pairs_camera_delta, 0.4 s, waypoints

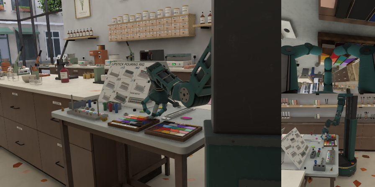R 46 110 1220, -34 86 38, -83 -9 -54, 24, tips 0 -24 137, 20 12 137, -11 7 132. Base. Camera 362, -5 -98 -18

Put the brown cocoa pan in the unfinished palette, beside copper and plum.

position x=+4 y=+1 z=-1 rotation rx=+0.4 ry=-0.9 rz=-0.2 grip=-14 thumb thumb_x=+0 thumb_y=+6 thumb_z=-4 index index_x=-7 index_y=-7 index_z=-6 middle middle_x=+0 middle_y=+0 middle_z=+0 | base forward=+0 left=+0 turn_left=+0.0
